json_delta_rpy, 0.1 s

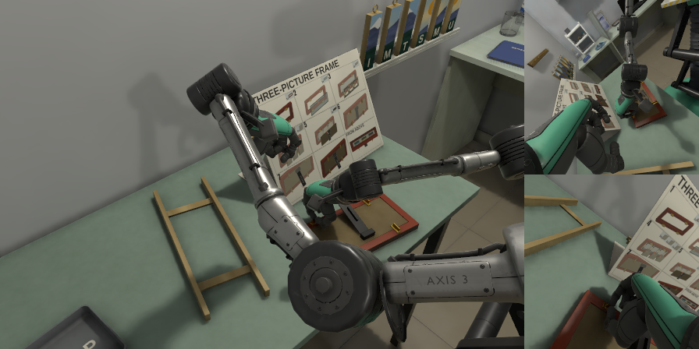R 489 11 18, 0 1 -100, 95 -31 0, 0, tips 18 37 105, 19 52 107, 6 44 70, -10 41 62, -21 40 56. L 522 134 233, 1 0 -100, 18 98 0, 22, tips 16 -21 106, 17 -72 108, 7 -43 74, -10 -40 66, -22 -39 59. Base. Camera 134 622 743, 49 -58 -64, -76 -65 0

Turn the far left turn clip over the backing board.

{"right": {"position": {"x": -0.6, "y": 0.2, "z": -0.9}, "rotation": {"roll": 0.0, "pitch": 0.0, "yaw": 4.7}, "thumb": {"thumb_x": -0.1, "thumb_y": 1.7, "thumb_z": -1.0}, "index": {"index_x": -0.2, "index_y": -1.1, "index_z": -0.5}, "little": {"little_x": -0.3, "little_y": 0.0, "little_z": -1.6}}}
